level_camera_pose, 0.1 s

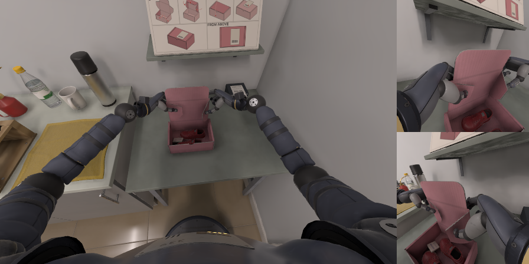R 30 482 501, -78 62 -7, -29 -27 92, 52, tips 15 13 124, 24 80 126, 6 80 125, -10 40 66, -21 39 59. L -104 487 498, 76 63 13, -3 23 -97, 5, tips 10 -32 124, 23 -55 123, 2 -49 125, -10 -43 56, -22 -42 51. Base. Head -3 54. Camera 671, 0 81 59, 100 0 0
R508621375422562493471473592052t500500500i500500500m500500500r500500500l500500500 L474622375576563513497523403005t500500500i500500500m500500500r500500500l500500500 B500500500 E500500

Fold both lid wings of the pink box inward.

R507621375422562493471473592041t501509499i500499499m500498499r500500498l500500498 L474622375576563513497523403000t500486495i500502499m503513492 E499500
